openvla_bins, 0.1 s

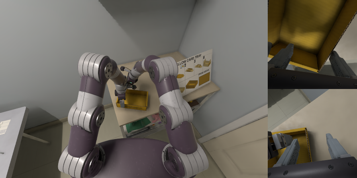R -61 -39 826, -45 42 79, 14 -84 52, 70. L -84 84 795, -2 61 79, 6 79 -61, 94. Base. Camera 736, 0 -62 -79

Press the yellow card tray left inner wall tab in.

142 134 119 130 130 127 208 126 121 116 135 138 126 255 128 128 128
